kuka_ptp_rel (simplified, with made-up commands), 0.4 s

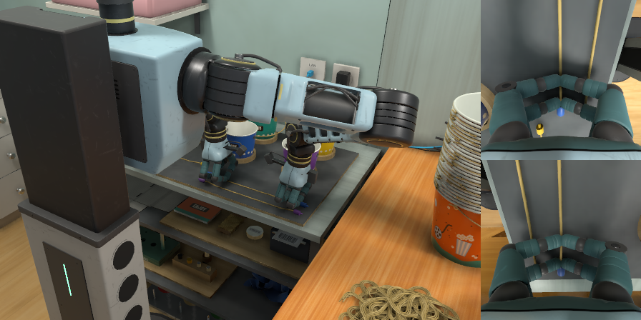R joints 74 67 -110 120 -112 60 -120, 355 -240 3, 0 9 -100, 100 -1 0, 0, tips 19 -4 110, 19 7 111, -19 7 109, -19 -7 109. L joints 68 17 -103 100 -114 71 -92, 354 -21 3, 0 -9 -100, -100 1 0, 0, tips 19 5 110, 19 -6 110, -19 -7 109, -19 7 109. Torso joints 646. Base. Camera -578 -630 707, 75 44 -50, 51 -86 1

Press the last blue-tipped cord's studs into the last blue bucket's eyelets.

R: PTP_REL {A1 2.07, A2 2.03, A3 1.04, A4 3.12, A5 1.62, A6 2.68, A7 -0.28}
R: SET_thumb({thumb_x 0.0, thumb_y -1.1, thumb_z 0.4})
R: SET_index({index_x 0.0, index_y 1.8, index_z 0.8})
R: SET_middle({middle_x 0.0, middle_y 1.8, middle_z 1.2})
R: SET_ring({ring_x 0.0, ring_y -1.6, ring_z 1.2})
L: PTP_REL {A1 1.85, A2 0.60, A3 1.35, A4 2.86, A5 1.55, A6 2.16, A7 1.19}
